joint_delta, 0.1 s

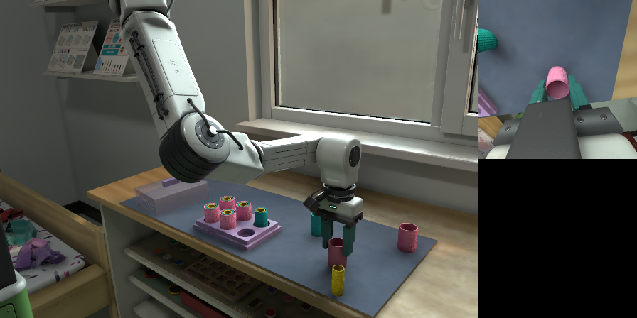R joints -63 -43 65 101 39 -82 -2, 567 -330 60, 0 0 -100, 0 -100 0, 43. Torso joints 600. Base. Camera -179 -735 549, 69 65 -31, 67 -74 -5

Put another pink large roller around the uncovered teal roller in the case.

R511486511558512455517496
